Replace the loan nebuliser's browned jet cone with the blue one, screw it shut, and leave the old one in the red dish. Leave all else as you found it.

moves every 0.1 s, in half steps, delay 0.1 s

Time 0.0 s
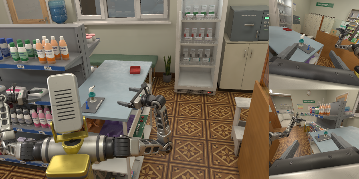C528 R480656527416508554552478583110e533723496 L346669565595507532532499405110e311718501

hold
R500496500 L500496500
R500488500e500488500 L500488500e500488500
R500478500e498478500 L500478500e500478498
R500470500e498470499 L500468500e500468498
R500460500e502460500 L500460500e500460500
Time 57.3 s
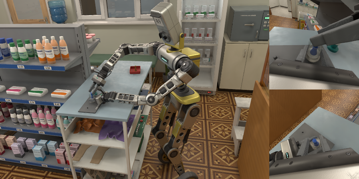C528 R412696616444568453436500577036e475647705 L411711618419531549552500586043e523688567

R502474526516486490500
R501490531522482487500
R499500531523478486500
R497506531525476486500
R497506531525478486500
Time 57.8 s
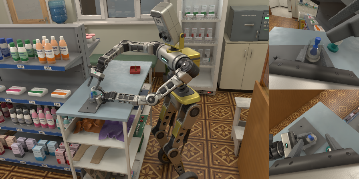C528 R412692624458581459425494565076e475640707 L411711618419531549552500586043e523688567

R497506531525478486500
R498506533525478486500e493484481
R498506533523476486500
R496504534523476486500
R496504534525478486500
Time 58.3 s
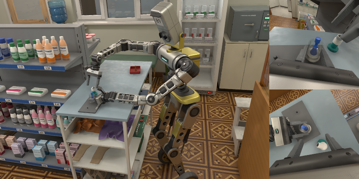C528 R412693633478593472411493546076e473637702 L411711618419531549552500586043e523688567

R496504534525478486500
R498504533525478486500
R498504533524480488500
R497502530520482489500
R498502525518484490500
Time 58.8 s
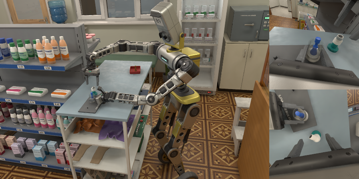C528 R411694642495599491403497526076e471635693 L411711618419531549552500586043e523688567

R498502519513488493500
R499500513509494496500
R499500506
R498500500502498500500
hold
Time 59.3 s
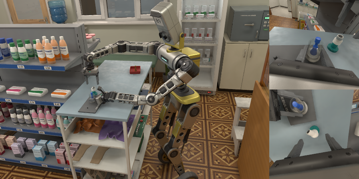C528 R411695646500600500402500518076e469635687 L411711618419531549552500586043e523688567

hold
hold
R498522500
R498546500
R498560500
R498558500
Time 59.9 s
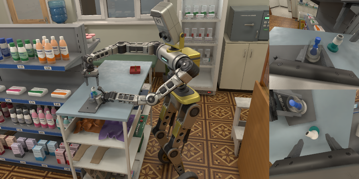C528 R410700646500600500402500518076e469637687 L411711618419531549552500586043e523688567

R500554500
R500546500
R500538500
R500532500
R500524500
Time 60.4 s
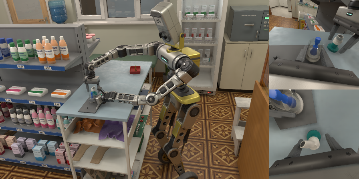C528 R410713646500600500402500518076e469644685 L411711618419531549552500586043e523688567

R500516500
R500508500
hold
hold
R500500500500500500464
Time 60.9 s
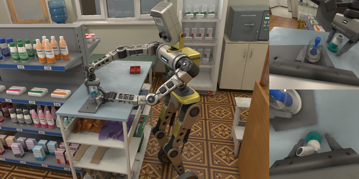C528 R410717646500600500402500518076e469646684 L411711618419531549552500586043e523688567

hold
hold
hold
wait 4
R500478500
R500452500
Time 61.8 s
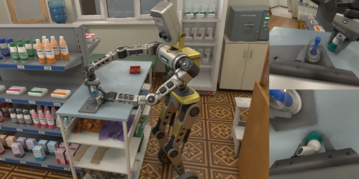C528 R410717646500600500402500518051e469646684 L411711618419531549552500586043e523688567

R500424498
R501412494500494500500
R503420479500480500500
R505440462500464500500
R506466445500450500500
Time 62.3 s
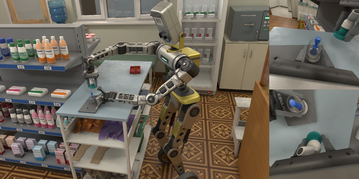C528 R410698644500600500401500511051e469637686 L411711618419531549552500586043e523688567

R506484437500442500500
R506494439500442500500
R505496443500446500500
R504498450500452500500
R504498456500456500500
